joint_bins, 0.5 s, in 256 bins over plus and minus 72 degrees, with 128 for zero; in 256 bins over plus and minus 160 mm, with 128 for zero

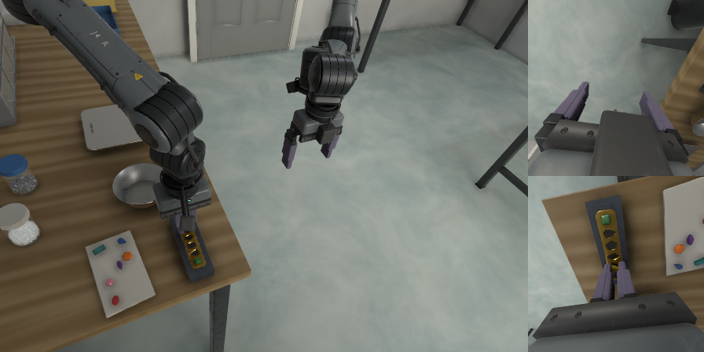R joints 71 51 -94 83 -70 -9 -60, 495 -352 50, 0 0 -100, 2 -100 0, 12. L joints 25 -10 -43 86 26 -114 19, 460 -56 122, 0 0 -100, 0 -100 0, 94. Torso joints 421. Camera 889 -433 654, -57 36 -74, 42 90 12

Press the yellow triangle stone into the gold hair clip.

127 127 128 126 130 128 127 19 128 128 128 128 128 128 128 255 128
